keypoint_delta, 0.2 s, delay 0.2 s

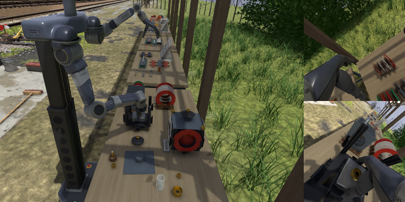R -57 771 1163, 1 100 -1, 3 1 100, 84, tips 15 -1 125, 24 98 126, 6 98 125, -10 43 56, -22 42 51. L 3 306 1619, 0 100 0, -100 0 2, 96, tips 15 12 123, 21 -106 124, 4 -106 125, -13 -107 122, -28 -104 102. Base. Camera 841, 2 48 87, 100 -5 0

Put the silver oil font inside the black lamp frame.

R500505500500499514499499485t503538497i498482502m499480499r500499500l500500500 L500500500500500500500500500 B500500500
